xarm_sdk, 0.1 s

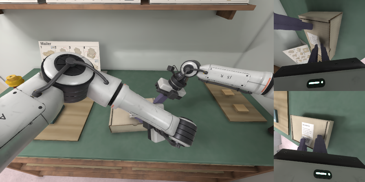R 496 -96 86, -2 47 -88, 3 -88 -47, 0. L 447 -17 92, 64 44 -63, -70 -3 -72, 13. Base. Camera 151 -3 538, 72 -2 -69, -3 -100 0
right.set_servo_cartesian([495.5, -96.0, 86.0, -151.7, -0.1, 2.0])
right.set_gripper_position(0)
left.set_servo_cartesian([447.0, -16.9, 91.6, -131.5, 16.7, -69.7])
left.set_gripper_position(86)
base.move(0.0, 0.0, 0.0)

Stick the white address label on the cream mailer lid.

right.set_servo_cartesian([496.0, -95.8, 80.9, -151.9, 0.1, 2.0])
left.set_servo_cartesian([444.9, -16.7, 87.2, -132.6, 17.0, -70.1])
left.set_gripper_position(94)
base.move(-0.1, 0.0, 0.0)
